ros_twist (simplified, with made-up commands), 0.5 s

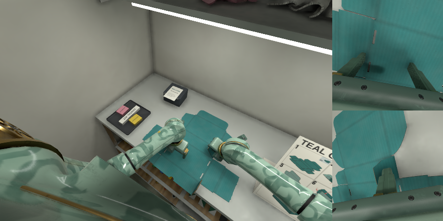R 471 -6 895, 38 25 -89, -13 -94 -31, 0. L 389 162 865, 9 -1 -100, -11 -99 0, 99. Base. Camera 86 39 1551, 56 32 -76, 50 -87 0

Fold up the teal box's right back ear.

right_twist: {linear: {x: -0.089, y: 0.048, z: -0.012}, angular: {x: -0.11, y: 0.00, z: 0.05}}
right_gripper: {position: 0.000}
left_twist: {linear: {x: -0.001, y: 0.002, z: 0.004}, angular: {x: 0.01, y: 0.01, z: -0.01}}
left_gripper: {position: 0.083}
cmd_vel: {linear: {x: 0.000, y: 0.000}, angular: {z: 0.000}}
